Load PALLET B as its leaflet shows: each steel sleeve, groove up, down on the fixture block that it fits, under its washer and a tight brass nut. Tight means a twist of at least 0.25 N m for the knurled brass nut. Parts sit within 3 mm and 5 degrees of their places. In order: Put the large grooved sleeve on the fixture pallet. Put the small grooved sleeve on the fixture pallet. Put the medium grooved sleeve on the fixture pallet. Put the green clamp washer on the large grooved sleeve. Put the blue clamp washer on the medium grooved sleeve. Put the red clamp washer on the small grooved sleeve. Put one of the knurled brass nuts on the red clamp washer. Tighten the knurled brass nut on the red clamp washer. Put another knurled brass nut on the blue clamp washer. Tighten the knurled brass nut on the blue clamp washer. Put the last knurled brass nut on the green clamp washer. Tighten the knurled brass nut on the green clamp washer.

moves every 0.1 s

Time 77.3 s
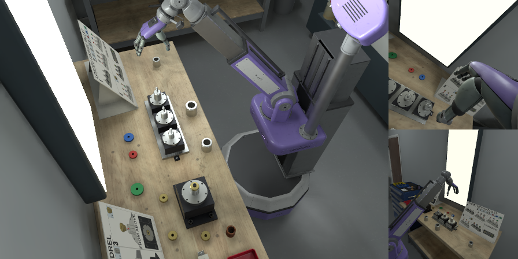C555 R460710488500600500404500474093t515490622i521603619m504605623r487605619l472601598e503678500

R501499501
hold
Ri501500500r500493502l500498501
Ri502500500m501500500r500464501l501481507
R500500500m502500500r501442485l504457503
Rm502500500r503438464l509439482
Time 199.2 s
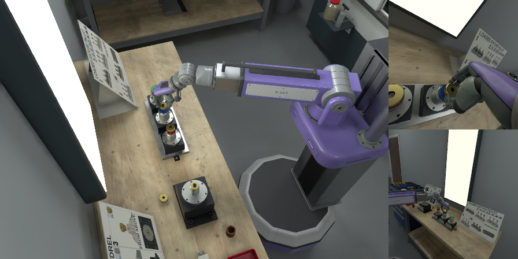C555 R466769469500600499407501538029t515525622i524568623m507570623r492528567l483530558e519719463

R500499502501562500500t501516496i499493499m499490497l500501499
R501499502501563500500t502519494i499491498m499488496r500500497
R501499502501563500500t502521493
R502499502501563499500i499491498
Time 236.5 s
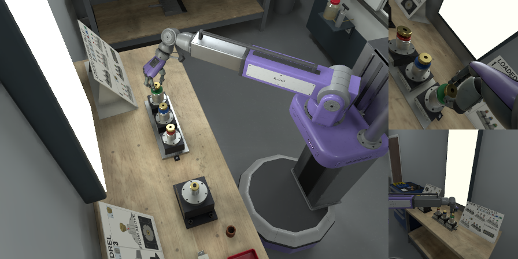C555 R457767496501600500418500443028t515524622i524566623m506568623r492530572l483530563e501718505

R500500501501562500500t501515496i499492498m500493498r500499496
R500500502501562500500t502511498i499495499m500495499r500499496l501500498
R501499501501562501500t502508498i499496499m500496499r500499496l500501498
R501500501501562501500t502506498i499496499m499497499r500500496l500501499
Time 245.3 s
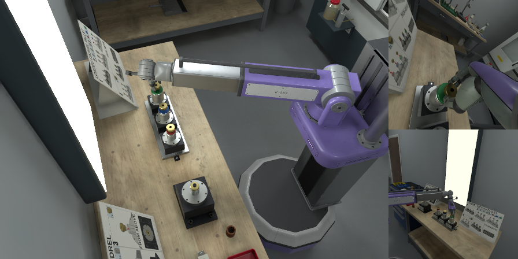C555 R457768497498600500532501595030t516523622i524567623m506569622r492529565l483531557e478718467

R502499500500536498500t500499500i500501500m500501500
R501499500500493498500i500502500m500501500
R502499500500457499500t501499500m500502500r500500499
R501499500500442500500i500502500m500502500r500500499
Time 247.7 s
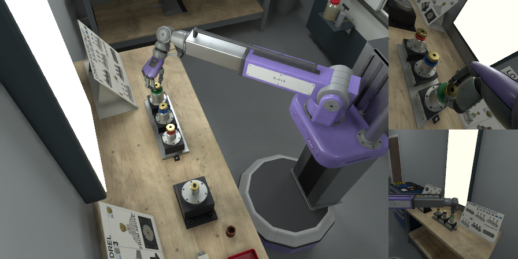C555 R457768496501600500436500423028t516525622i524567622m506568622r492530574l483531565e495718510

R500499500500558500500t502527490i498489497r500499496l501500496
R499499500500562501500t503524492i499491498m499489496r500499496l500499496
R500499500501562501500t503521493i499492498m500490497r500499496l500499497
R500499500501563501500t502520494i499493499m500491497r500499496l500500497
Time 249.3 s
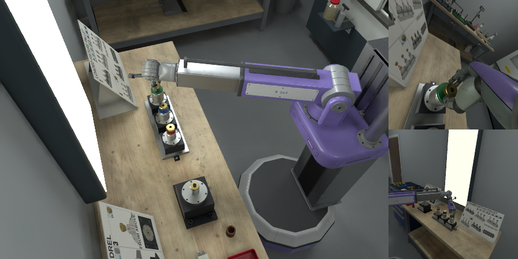C555 R457768497500600499497501600033t516522622i524570623m506571622r492528566l483531557e487718467

R500499500501438500500t499496499i500504500m500504500
R501498500501436501500m500503500
R501498500500437501500t499498500i500502500r500500503l500499504
R501498499499437501500r500500505l499500505
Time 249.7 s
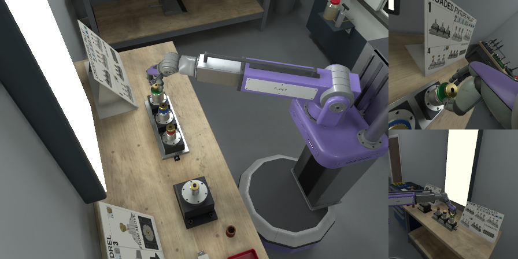C555 R457768496502600500424501565040t515519622i524574623m506574623r492528566l483531557e505718476

R500498500499438502500t500501500i500501500m500501500r499502508l499500506
R500498500499437502500r499502506l500501509
R500498501499437502500t500501500r499502507l500501509
R500498500499439501500t500502500i500499500m500499500l500501507
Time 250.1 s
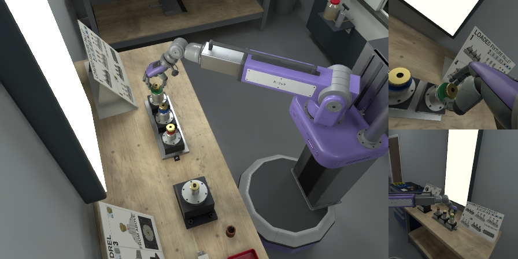C555 R457768496501600501401502489040t515520622i524575623m506575623r491530575l482531567e508718494

R501498500499444501500t500505500i500496500m500496500
R501498500499452501500
R500499500498470501500t499504500i500496500m500496500
R500499501t499500500i499501500m500501500
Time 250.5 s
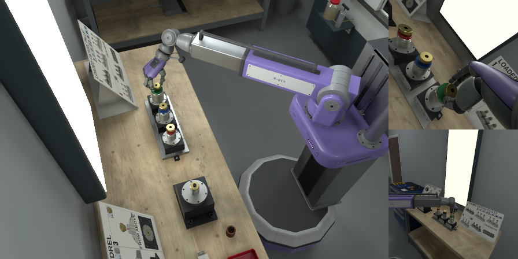C555 R457768496500600501426500432034t516522622i524571623m506571623r491531578l482532570e499718507

R500499500499497500500t500512497i499496499m500496499r500500498l500500499
Rt502527491i498489498m500489496r501499496l501500497
Rt504539482i498480495m500481493l502499496
Rt504539482m499482493r500499496l502499496
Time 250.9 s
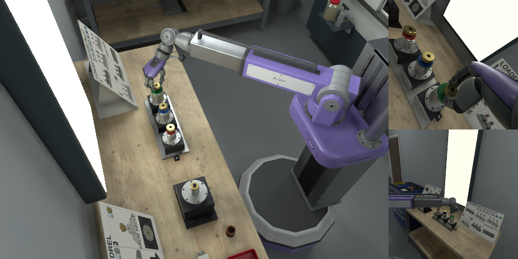C555 R458768496500600500428500430028t516525622i523568622m506569622r492530576l483532567e498718508

R499499499500512500500i498482495m499482493r500499496l501499496
R499499500500534500500t503535485i498484496m499483494r500499496l501499496
R499499500500552500500t502531487i498486496m500486495r500499496l501499496
R499499500500560500500t501526490i498489497m501489496r500499496l501500496
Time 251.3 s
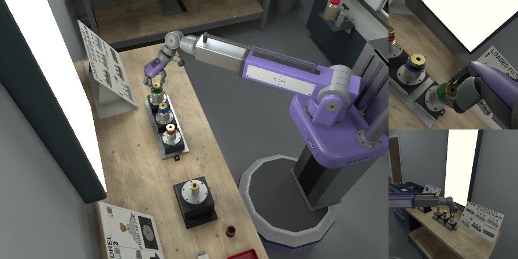C555 R457768496501600500408501461028t516525622i524568622m505568622r492529572l484530562e505718501

R499500500501562500500t501521493i499492498m501492497r500499496
R500499501501563501500t500517495i499493499m500493498r500499496l500500498
R500499501501563501500t500515495i499494499m500494498r500499496l500500498
R500499501501563501500t500515496m500493498r500500496
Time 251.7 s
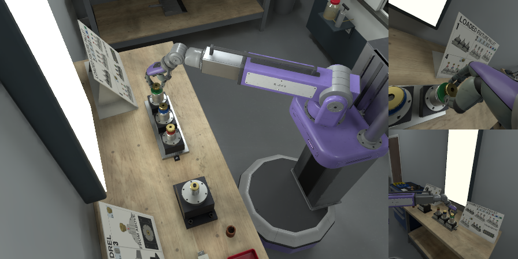C555 R457768496501600499405501532029t516525622i524569623m506570622r492528568l484530559e508718483

R500499502501563500500t501515496i499493499m500492498l500501499
R501499502501563500500t501519494i498491498m500490497
R501500502501563499500t502521493i498490498m499489497r500500497
R502500502501563499500m499490497
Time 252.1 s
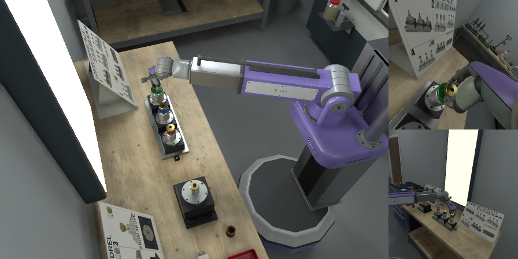C555 R457768496499600499471501596029t516525622i524569623m506569622r492528565l483531557e495718469

R502499501501562499500t500511497i499495499m500495498r500500499
R502499501501562499500t499500500i501500500m501501500r500500501
R502499501500536499500t499499500i500501500m501502500
R501499501500493499500i500501500
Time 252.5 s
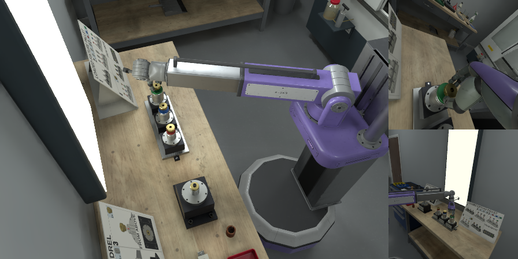C555 R457768497499600500543500590032t516522622i524569623m507570622r492528566l483531557e475718467

R501499500500456499500t500500499i500502500m500501500
R501499500500441499500m500502500
R500499500500437500500t500497500i500503500m500504500
R500499500500436501500m500503500
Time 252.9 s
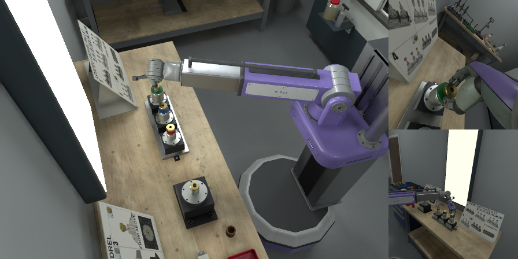C555 R457768497501600499479501598035t516521621i524572623m507572622r492528566l483531557e491718468

R500499499500436502500
R501498499500437502500t499499500i500501500r499501505l499501504
R500498500500437502500t499500500i500501500l499500506
R500498500500437502500i500502500m500501500l499501510
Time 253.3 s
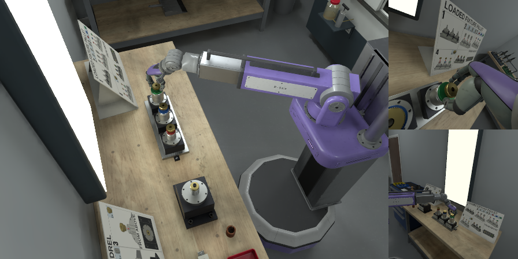C555 R457768496502600500413502549039t516519622i524573623m507574622r492529570l483531560e507718480

R500498501500437502500r500501504l500500506
R500498500499437502500
R500498500499438502500t500504500i500497500m500497500r500502505l500501506
R500498500499438501500t500505500m500496500
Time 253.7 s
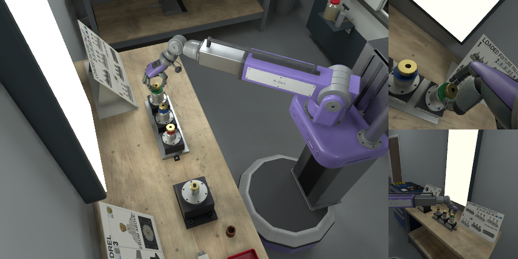C555 R457768496501600501405502468039t515520622i524575623m507575622r492530575l482531566e506718499

R500497501499451501500t500505500i500496500r500501503
R500498501499472501500t500499500i500497500m500496500
Rt499500500i500497501
Rt500509498i499498500r500500499
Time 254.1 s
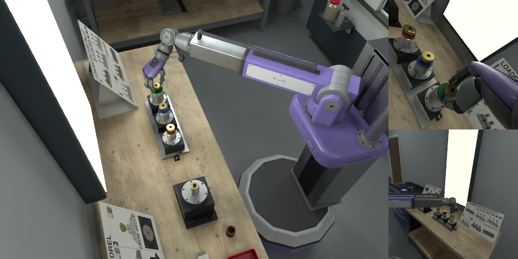C555 R457768496500600501428501430033t516522622i524570623m507570623r492531578l482532570e498718508

Rt501523493i499491498m499491497r500499496l501499497
R500499500499504500500t501521494i499493498m499492497l502499496
R500499499500522500500t501516496i499495499m499493498r500499496
R499499500500544500500t502518495i499494499m500492498r500499496l502500496
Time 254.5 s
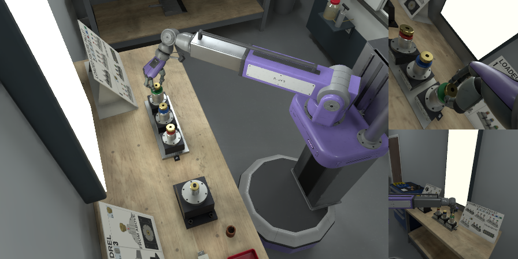C555 R457768496501600500422500438029t515524622i524568623m506569622r492530575l483531567e500718507

R500499500500558500500t502520493i499493498m500491497r500499496l501499496
R500499500500562501500t502522493i499491498r500499496l501499496
R500499500501562501500t502525492i498488498m500487496r500499496l501499496
R500498500502562501500t503526491i498487497m500486495r500499496l501500497
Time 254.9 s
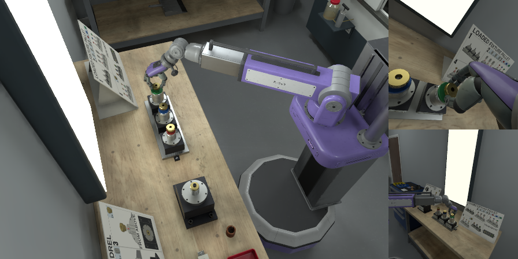C555 R457768496501600499401502513028t515526622i524569623m506569622r492529571l484530562e509718490

R500499501502562501500r500499496l500500497
R500499501501562501500t502522492i499489497m499488496r500499496
R500499501501563500500t502519494i499491498m499490497r500500496l500501498
R501499502501563500500t502518494
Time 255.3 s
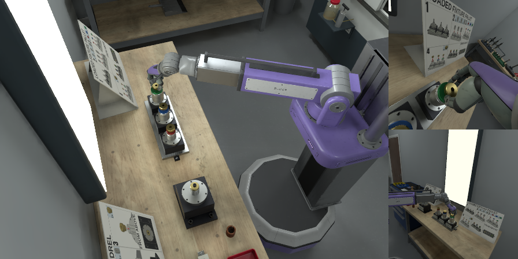C555 R457768496500600498442501581028t515526622i524569623m506569622r492528567l483530558e501718473

R501499502501563499500t502518495r500500497
R501499502501563499500t501514496i499494499m500492498
R502499501501563499500t499505499i499498500m500498500r499500500
R502499501501554499500t499500500i500501500m500501500r500500501l500500501
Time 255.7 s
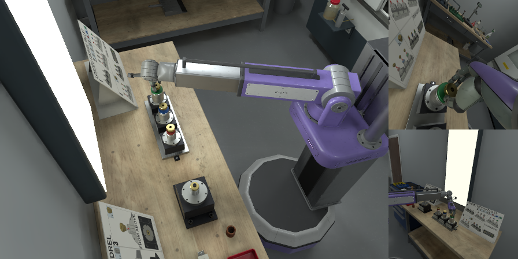C555 R457768496499600499521501598029t516525622i524569623m506569623r492528565l483531557e481718467

R501499501501516499500m500501500
R501499501500474499500t500500499i500501500m500501500
R502498500500446499500i500501500m500502500
R501498500500439500500t500498500i500503500m500504500
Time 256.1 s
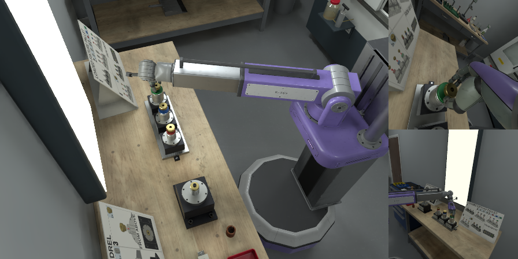C555 R457768496500600499509501600033t516523622i524570623m506571623r492528566l483531558e484718466

R500499500501437501500t499497500i500503500
R500499500500437501500m500502500
R500498499500437501500r500500503l500500502
R500498500500437502500i500501500r499501505l500500508
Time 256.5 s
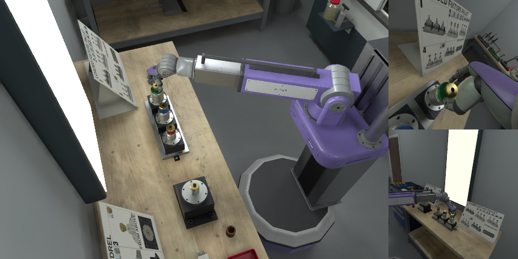C555 R457769496502600499432502573038t515520622i524573623m506574623r492528567l483531558e503718474

R501498500500438502500i499501500m501501500r499501505l500500506
R501498501500437502500i499502500l499501509
R501498501499437502500r500501503
R500498500499437501500t500502500i500499500m500498500r500502506l500502507
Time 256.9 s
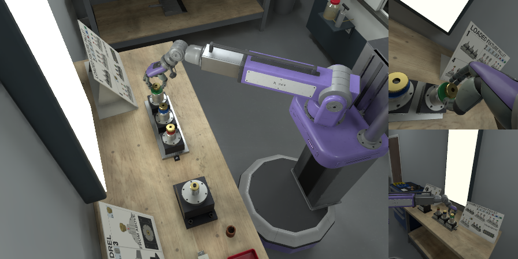C555 R457768496501600501400501499040t515520622i523575623m507575623r491530574l482531567e509718492

R500498500499438501500t500505500i500496500m500495500
R500498500499443501500
R500498500498461501500t500504500i500496500m500495500l500500501
R500499500498483500500t500501500i500501500m500499500r500500499
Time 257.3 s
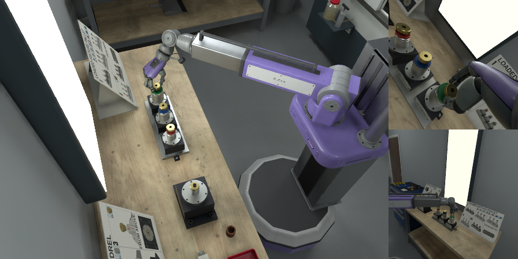C555 R457768496500600501423501436033t516522622i523571623m507571623r491531579l482532571e499718507

Rt501517495i499493499m499492497r500499497l501500498
Rt503532488i498486497m499485494r500499496l502499496
R500499500t504538482i498481495m499481492r500499496
R500499500500512500500t503534485i499486496m500483493r500499496l502499496
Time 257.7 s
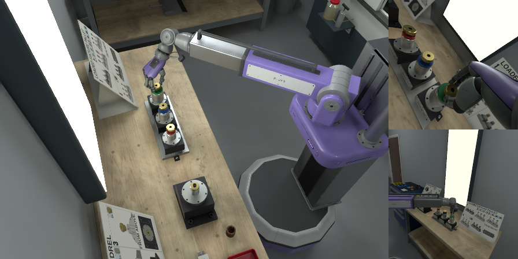C555 R458768496500600500428500431028t516525621i523567622m506569622r492530576l483531567e498719508

R499499500500533500500t503533486i499485496m500482493r500499496l501499496
R499499500500552500500t502530488i498487497m500484494r500499496l501499496
R500499500501561501500t501526490i498489497m499487495r500499496l501499496
R500499500501563501500t501522493i498492499m499489497r500499496l501500496
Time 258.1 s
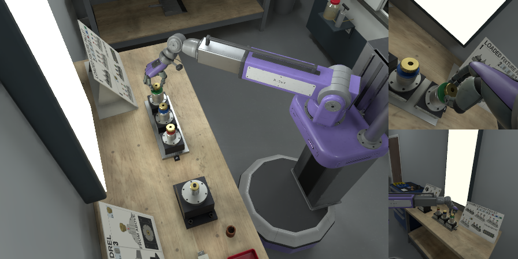C555 R457768496501600499402501481028t516525622i524567622m506569622r492529571l483530562e507718497

R500499501501562501500t501518495i499494499m500491498r500499496
R500499501501562501500t501515496i499495499m500492498r500499496l500500498
R500499501501562500500t501512497i499496499m500493498r500499496l500500498
R500499502501562500500t501509498i499497499m500494498r500500496
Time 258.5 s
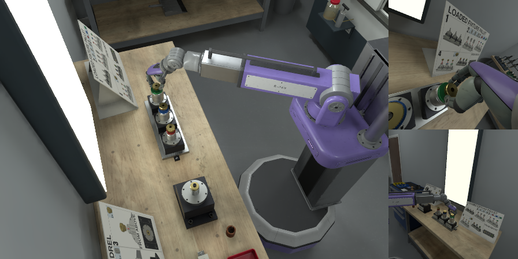C555 R457768496501600498420501560029t515525622i524569623m506570623r492528567l483530558e506718478

R501499502501562500500i499496499m500492497l500501499
R501499502502564500500t501513496i499494499m500491497
R502499501501563499500t501517495i499493499m499490497r500501497
R502499501501562499500t500509498i499496500m500495499r500500499
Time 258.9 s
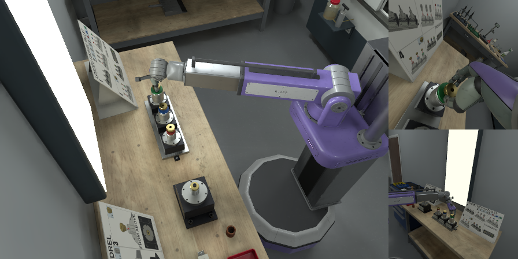C555 R457768496499600499490501600029t516525622i524568623m506569623r492529565l483531557e489718467

R502499501501562499500t499500500i500501500m500501500r500500501l500499500
R502499501501542499500t499499500
R501499501500507499500i500501500m500502500
R501499501500472499500t501500500i500501500
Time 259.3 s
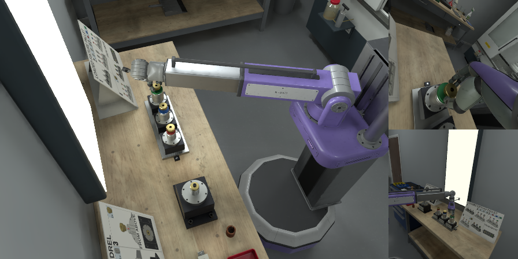C555 R457768497499600500543500590033t515522622i524570623m506570623r492528566l483530557e475718467

R501499500500451499500t501499500i500502500m500502500
R500499500500441500500t500497500i500503500m500504500
R500499500500437500500i500502500m500503500
R500498500500437501500r500500502l500500502
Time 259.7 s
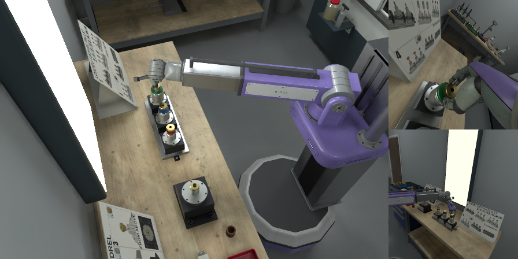C555 R457769497501600499474501597038t516520622i524572623m506574623r492528566l483530557e493719468

R501498499500436501500i500501500m500501500r500500503l500500505
R501498500500437502500i500502500l500502510
R500498500500438502500t499500500r499502506
R500498500500438502500r499502506l500501505
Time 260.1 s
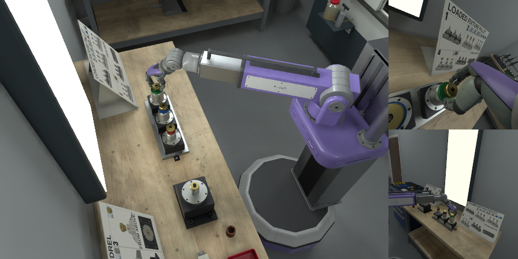C555 R457769496502600500411502545040t516519622i524574623m506575623r492529571l482531564e507719481

R500498500499437502500i500501500r499502505
R500498500499441502500t500505500i500497500m500496500r500501504l500501505
R500498501499451502500t500506500i500496500m500495500r500501503
R500498500499466502500t500506500i500496500m500495500
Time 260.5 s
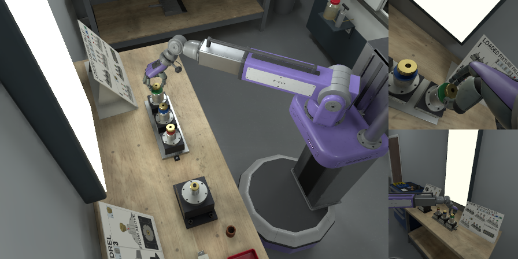C555 R457769496501600501403501478037t515521622i524573623m506573623r492531577l482531568e506718498

R501498501499483501500t500500499i500496500m500496500
Rt500510498i499497500m500496499r500500499l501500500
R500499501t501522493i499492499m500491497r500499496l501500497
Rt501524492i499491498m499490496l502499496
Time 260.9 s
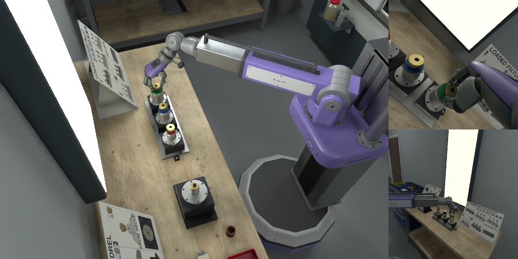C555 R457768496500600500410500457030t516524622i523569623m507569623r492531578l482532569e504719502

R500499500500504500500t500518494i499494498m499492497r500499496l502499496
R499499500500522500500t500518494i499493498r500499496l502499496
R499499501500544500500t501519494m500491497r500499496l501499496
R499499501500557501500t501524492i499491498m500489496r500499496l501499496
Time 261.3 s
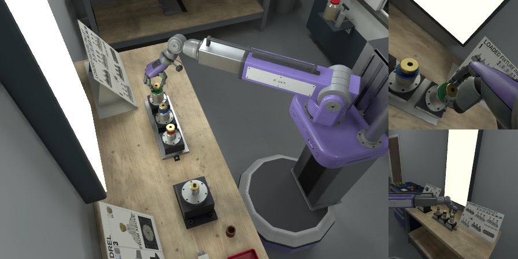C555 R457769496501600499402501482029t516525622i524568622m506569622r492530573l484531564e507719496

R500499501501562501500t502527490i499489498m500487495r500499496l501499496
R500499501501563500500t502528489i498487497m499485494r500499496
R500499502501562500500t502527490m499485495r500499496l500500498
R500499502501563500500t502525491i498488497r500499496
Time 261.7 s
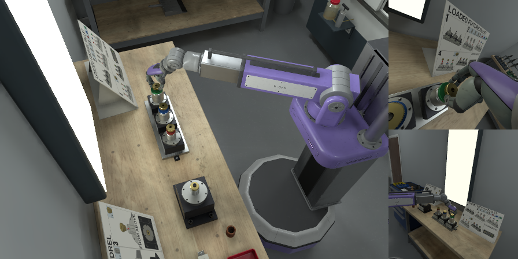C555 R457769496501600498420502560028t516526622i524568622m506569622r492529569l484530560e506719478

R501499502502563500500t501519494i499491498m500490497
R502499502502562500500t500507498i500497499m500497499r500501500
R502499502501555500500t499501500i500501500m500501500r500501502
R502499501501523499500t499500500
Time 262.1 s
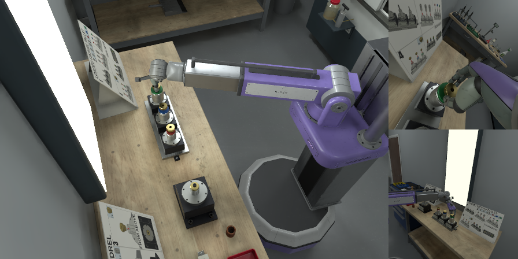C555 R457769497499600500489500599030t516524622i524569622m506570623r492529568l483530559e490719467

R501499500500487499500m500501500r500500501
R501499500500458499500t501501499i500501500m500501500
R500499500499444500500t500499499i500503500m500503500
R500499500500437500500t499498499i500504500m500503500
